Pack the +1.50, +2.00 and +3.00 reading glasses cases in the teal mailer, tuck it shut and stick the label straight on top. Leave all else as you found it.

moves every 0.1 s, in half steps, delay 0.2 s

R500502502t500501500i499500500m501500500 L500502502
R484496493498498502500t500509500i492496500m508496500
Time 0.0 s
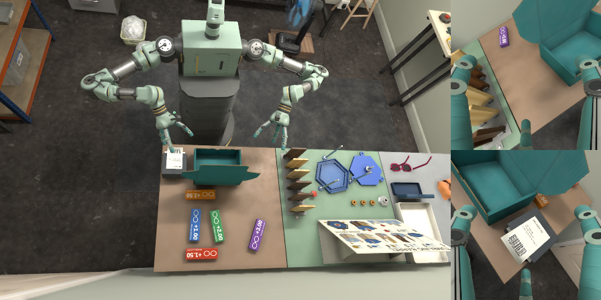C566 R485783378544565438417504445142t500418647i571541647m429541647e392761431 L598775383472557423404481521142t500582647i571459647m429459647e662761476

R457490479496494506500t500512500i490494500m510494500
R423480465492486512500t500511500i491494500m509494500
R394472453491478518500t500508499i491495499m509495499 L498500502
R374470456487472524500t500506500i491495500m509495500
R363470462485470529500t500505500i491495500m509495500
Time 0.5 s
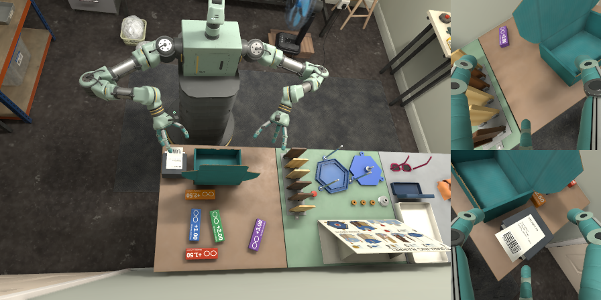C566 R480782376544565438418501442125t500429647i561535647m439535647e389760434 L598775383472557423404481521142t500582647i571459647m429459647e662761477

R357474477483470531500t500506500i496498500m504498500
R354476489483470533500t500507500i497498500m503498500
R354482497485470533500t500501500i494496500m506496500
R356486495485468531500t500512501i478487498m522487498
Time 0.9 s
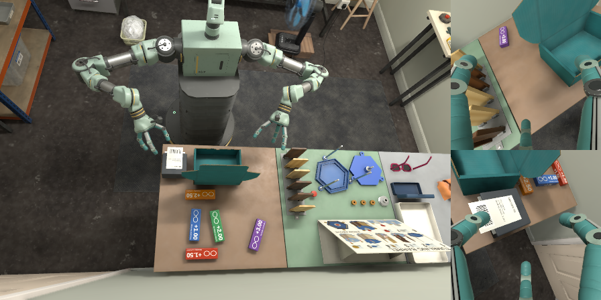C566 R458777369544568441430484430105t500438647i552530647m448530647e380752452 L598775383472557423404481521142t500582647i571459647m429459647e662761476

R370490492487470526500t500502500i499500500m501500500
R392492490491476520500t500513499i489494499m511494499
R424496492492484514500t500496499i511507500m489507500
hold
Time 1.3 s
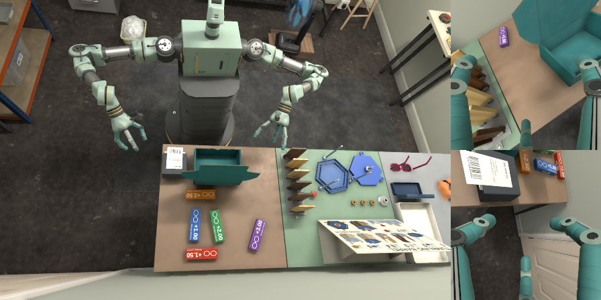C566 R436774368543570442446469422084t500445647i541524647m459524647e377748463 L597775383472557423404481521142t500582647i571459647m429459647e662761476

R482500501498496504500
hold
hold
Ri501500500m499500500
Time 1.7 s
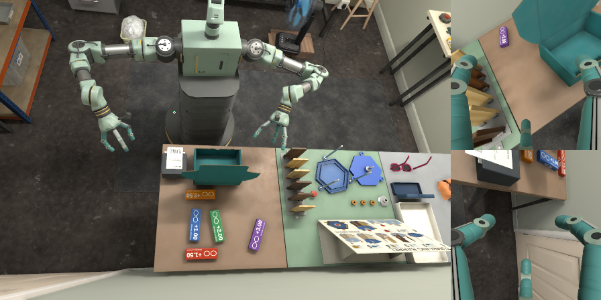C566 R429774367542570443451465420097t500443646i548528647m452528647e376748464 L597775383472557423404481520142t500582647i571459647m429459647e662761476

hold
hold
hold
R502502504
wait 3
R500502502
B499496505
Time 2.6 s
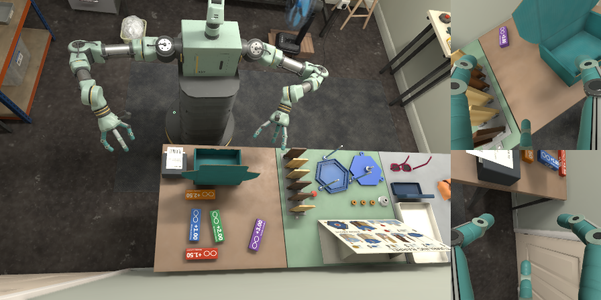C566 R429774367542571443452465420100t500442646i550529646m450529646e376748464 L597775383472557423404481521142t500582647i571459647m429459647e662761476

B498490513
B497483524
B496476533
B494469541
B493462549
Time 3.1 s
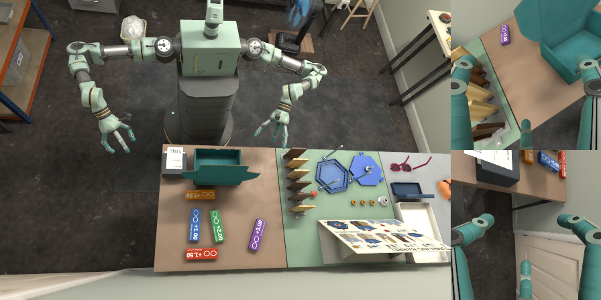C566 R430774364544571445455465418100t500442646i550529646m450529646e373748457 L599775387476557422403481516142t500582647i571459647m429459647e658761485

B493456558
B493451566
B492447572
B491443576
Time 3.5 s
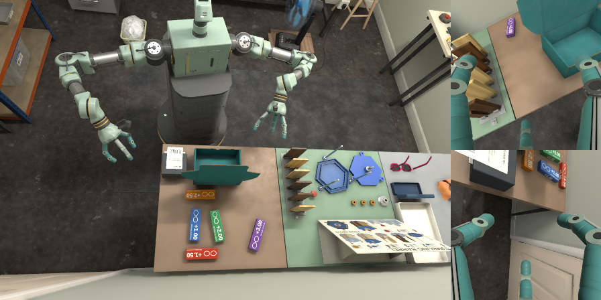C566 R434774355551571451465465413100t500442646i550529646m450529646e366748442 L598775398485557419402481505142t500582647i571459647m429459647e646761500

B491439581
B491436585
B491433588
B491432590
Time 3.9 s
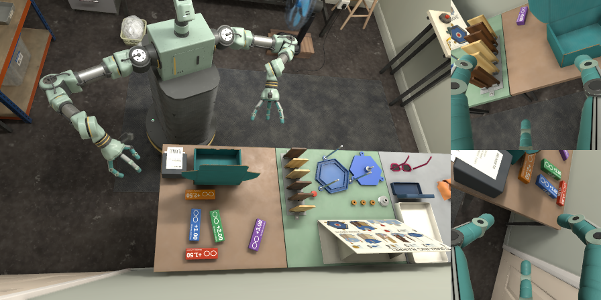C566 R444774339561571464487465407100t500442646i550529646m450529646e358748403 L594775419505557418404481482142t500582647i571459647m429459647e613761533

B491432591
B492433590
R500502502 B491434588
B491435586
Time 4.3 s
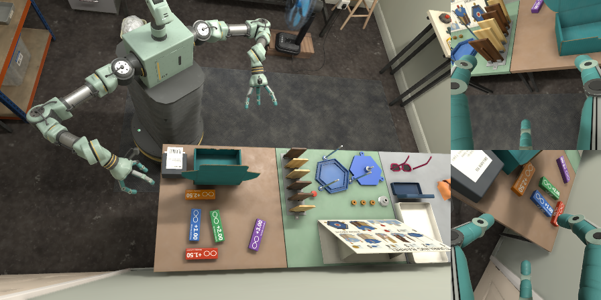C566 R459774324568571480510465407100t500442646i550529646m450529646e360748365 L584775439525557422411481458142t500582647i571459647m429459647e575761554

B491438582
B492442578
B492446572
B493451566
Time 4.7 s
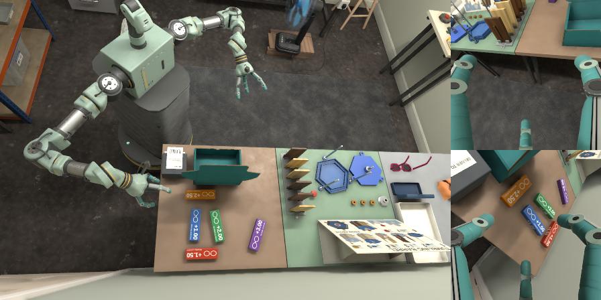C566 R474774316571571495529465411100t500442646i550529646m450529646e367748339 L573775454540557428422481441142t500582647i571459647m429459647e545761563

B493456559
B494462551
B494468543
B496475533
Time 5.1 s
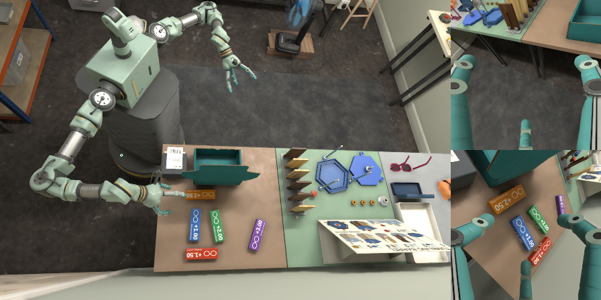C566 R490774310570571510546465419100t500442646i550529646m450529646e382748310 L559775465554557438435481426142t500582647i571459647m429459647e506761567

B496482524
B498489515
hold
hold
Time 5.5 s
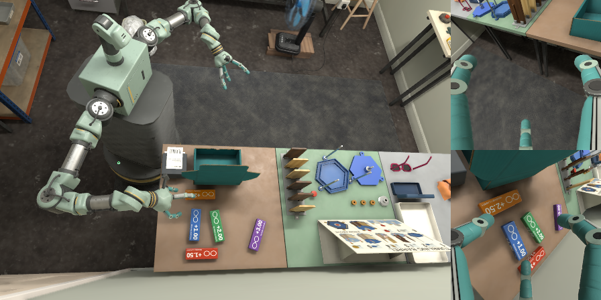C566 R497774309569571516553465423100t500442646i550529646m450529646e388748300 L552775469559557443442481421142t500582647i571459647m429459647e493761567

hold
hold
hold
hold
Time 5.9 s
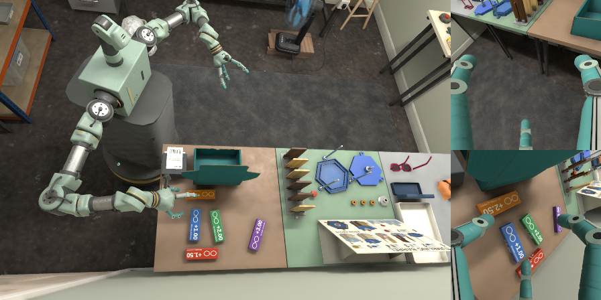C566 R498774309569571516554465424100t500442646i550529646m450529646e389748300 L552775470560557444443481420142t500582647i571459647m429459647e493761567

hold
hold
R502508492508506500500
R505514480516514497500
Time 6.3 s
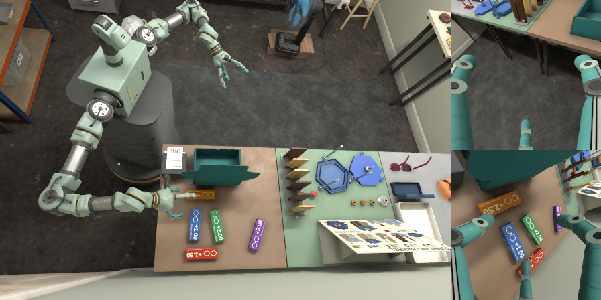C566 R498774309569571516554465423100t500442646i550529646m450529646e389748300 L552775470560557444443481420142t500582647i571459647m429459647e493761567

R509522470528522495500
R513524466534526493500
R513524468538528491500
R513522470540528489500
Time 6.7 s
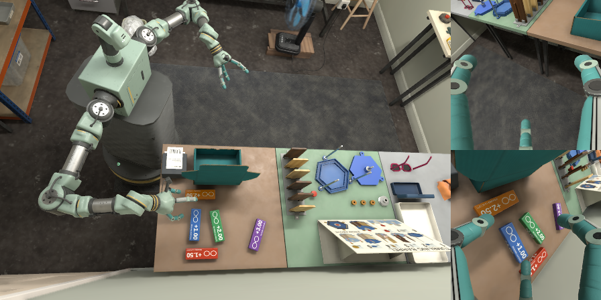C566 R500776305572568517546473416100t500442646i550529646m450529646e388748300 L552775470560557444443481420142t500582647i571459647m429459647e493761567

R513520474542528489500
R513520476542528489500
R515518475544528489500
R517520475544526491500
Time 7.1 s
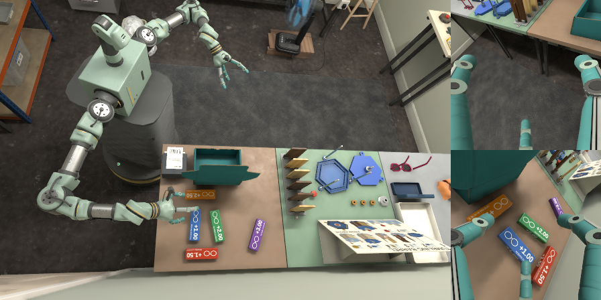C566 R502779301577560520534488407100t500442646i550529646m450529646e387748301 L552775470560557444443481420142t500582647i571459647m429459647e493761567

R519518475544526491500
R523520475544524493500
R525518477544524495500
R529520477546522496500
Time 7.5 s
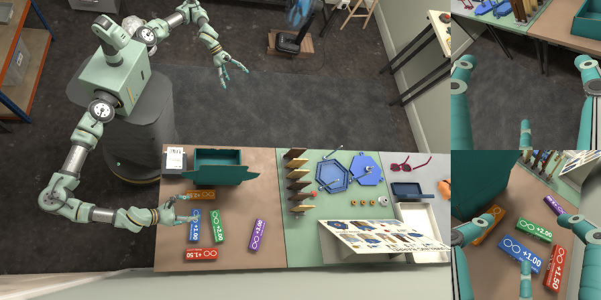C566 R505782297584550522519512402100t500442646i550529646m450529646e387749300 L552775470560557444443481420142t500582647i571459647m429459647e493761567

R533518477546522498500
R537520477546522500500
R541520477546522502500
R543520475544522507500
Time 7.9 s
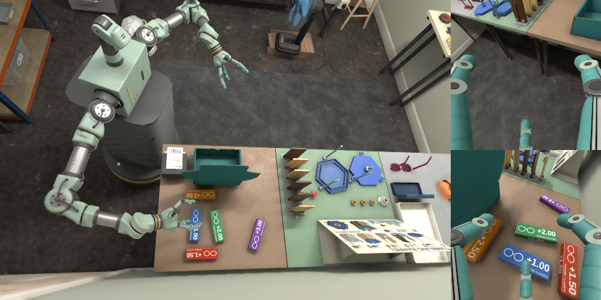C566 R511784293587544523507535407100t500442646i550529646m450529646e392752300 L552775470560557444443481420142t500582647i571459647m429459647e493761567

R545520473544522509500
R545520471542524513500
R545520467541524517500
R543520463539526521500
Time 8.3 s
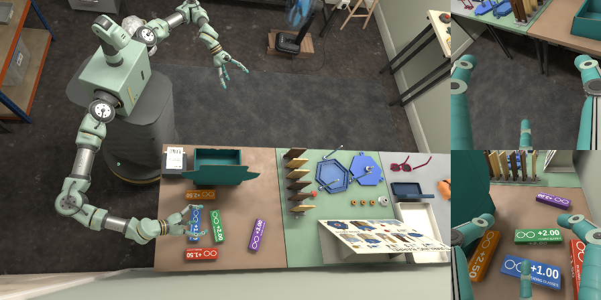C566 R518787289588542523495556418100t500442646i550529646m450529646e400757299 L552775470560557444443481420142t500582647i571459647m429459647e493761567

R539518459537526523500
R533520457535528525500
R526518453531530527500
R518518449527532527500
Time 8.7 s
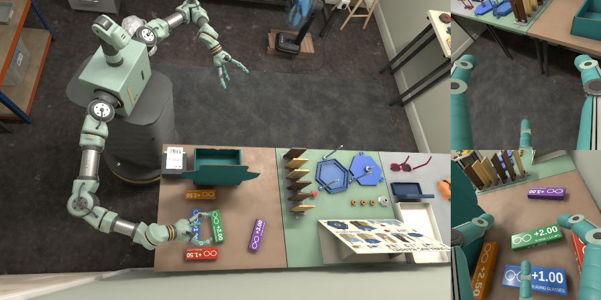C566 R524790283586547521478570432100t500442646i550529646m450529646e409759299 L552775470560557444443481420142t500582647i571459647m429459647e493761567

R512518448525534529500
R506518446523536529500
R502520444521538529500
R498520442519540529500
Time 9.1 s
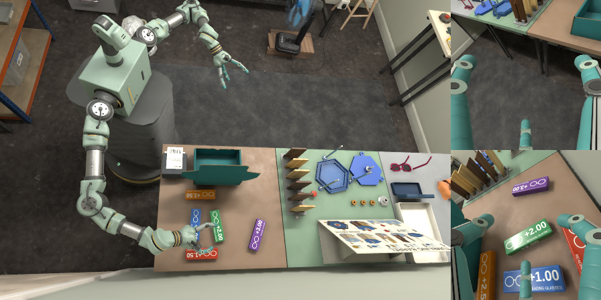C566 R527793274581557514457574449100t500442646i550529646m450529646e416758299 L552775470560557444443481420142t500582647i571459647m429459647e493761567

R494524442515540528500
R492526442515542526500e546480504
R490532446513542524500
R488538450513542522500
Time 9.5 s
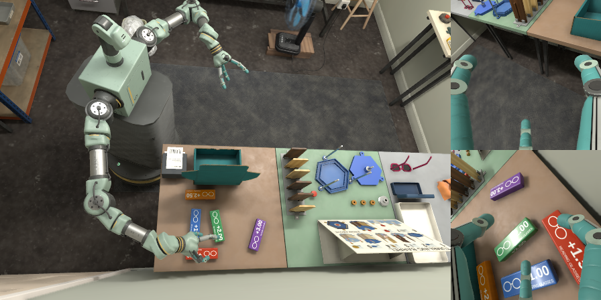C566 R526797265574568504437570467100t500442646i550529646m450529646e423756300 L552775470560557444443481420142t500582647i571459647m429459647e493761567

R491542462511536518500
R491542474508530514500
R494530486
R496518494502510504500
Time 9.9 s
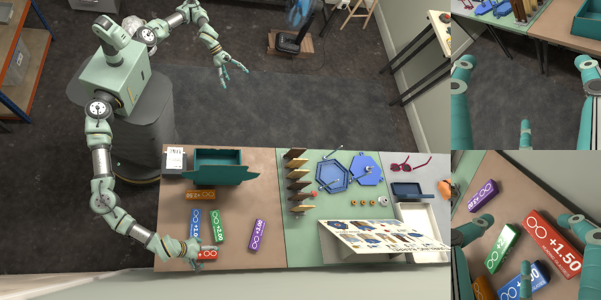C566 R525803258566575495425565486100t500442646i550529646m450529646e427755301 L552775470560557444443481420142t500582647i571459647m429459647e493761567

R498506500
hold
hold
hold
